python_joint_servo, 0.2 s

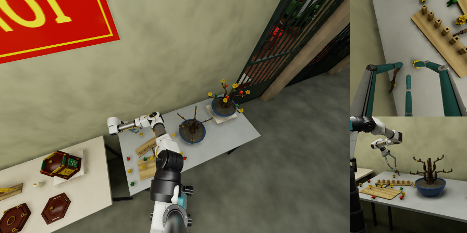R joints 37 59 -54 81 57 -100 -52, 426 -596 109, -35 -28 -89, 28 88 -38, 39, tips 0 -26 200, 23 13 199, -23 13 199. Torso joints 522. Base. Head -83 58. Camera -17 -81 1253, 6 -52 -85, -99 -12 0
arm.servo_j([0.654, 1.023, -0.947, 1.406, 0.996, -1.741, -0.910])
arm.gripper.move(0.039)
arm.move_thumb(0.000, -0.026, 0.200)
arm.move_index(0.023, 0.013, 0.199)
arm.move_middle(-0.023, 0.013, 0.199)
torso.move(0.522)
base.move(0.000, 0.000, 0.000)
head.move(-1.455, 1.008)

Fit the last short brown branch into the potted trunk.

arm.servo_j([0.738, 0.949, -1.005, 1.183, 0.970, -1.674, -1.224])
arm.gripper.move(0.040)
head.move(-1.454, 1.008)
